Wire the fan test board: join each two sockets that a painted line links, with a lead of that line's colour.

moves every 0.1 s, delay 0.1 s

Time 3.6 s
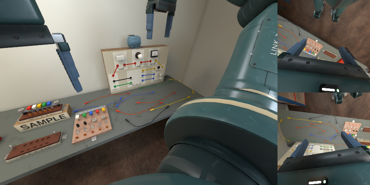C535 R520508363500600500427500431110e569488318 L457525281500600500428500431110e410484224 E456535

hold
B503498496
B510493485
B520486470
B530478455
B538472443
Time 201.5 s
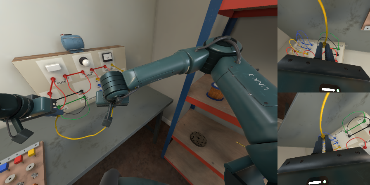C534 R468575333473581553404483477010e554516322 L414575320500581559404517477010e366524230 E486535

hold
L500500499
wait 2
R500497499e500497500 L500497500e500497499
R500491499e500491500 L500491500e500492499
R500484500e501484500 L500484500e500485500
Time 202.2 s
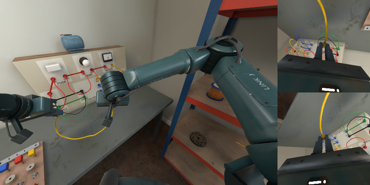C534 R468574333473581553404483477010e554516322 L414574320500581559404517477010e366524230 E486535

R500479500e501480500 L500479500e500481500
R500475500e501478499 L500475500e500479499
R500477500e501479500 L500478500e500480499
R500480500e501480500 L500480500e500480500
R500482500e500481500 L500481501e500481500
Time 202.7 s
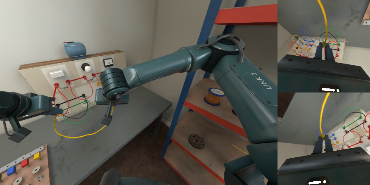C534 R468573333473581553404483477010e554515321 L414573320500581559404517476010e366524230 E486535

R500482500e500482500 L500481500e500482500
R500482500e500482501 L500482500e500482499
R500482500e500482501 L500483500e500481499
R500481500e501481500 L500482500e500481500
R500482500e501481500 L500481500e500482500
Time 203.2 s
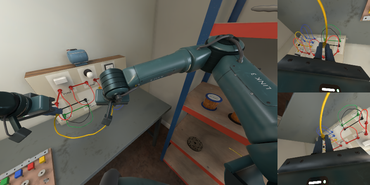C534 R468573333473581553404483477010e554516321 L414573320500581559404517477010e366524230 E486535

R500481500e501481500 L500481500e500482500
R500483500e500482501 L500482500e500482500
R500482500e500481501 L500482500e500481500
R500480500e500479500 L500480500e500479499
R500480500e500480500 L500481500e500480499
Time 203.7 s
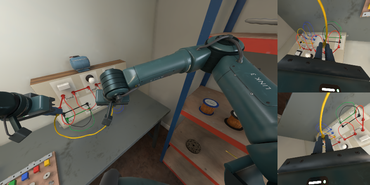C534 R468573333473581553404483477010e554515321 L414573320500581559404517477010e366524230 E486535

R500482500e500482500 L500482500e500482500
R500487500e500484501 L500487500e499483500
R500493500e499490501 L500493500e499488500
Re500496501
L500500500
